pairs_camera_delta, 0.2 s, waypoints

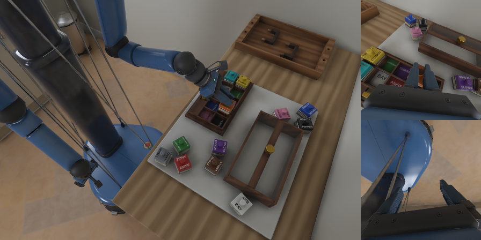R -449 267 1047, -24 35 91, -46 78 -42, 94. L 183 -77 808, 75 50 43, -27 83 -50, 16. Base. Camera 1568, -1 -52 -85

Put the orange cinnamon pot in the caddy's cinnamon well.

L: position x=-1 y=+9 z=+16 grip=-16 | base forward=+0 left=+0 turn_left=+0.0
